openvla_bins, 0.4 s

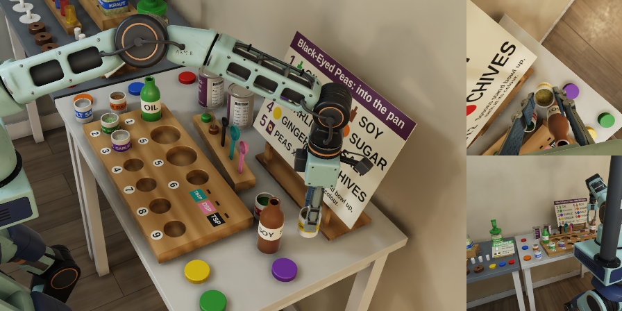R 164 123 1167, -5 75 66, -10 65 -75, 45. Base. Camera 951, 5 -75 -65

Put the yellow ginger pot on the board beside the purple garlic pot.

90 67 127 128 128 128 76 128 128 128
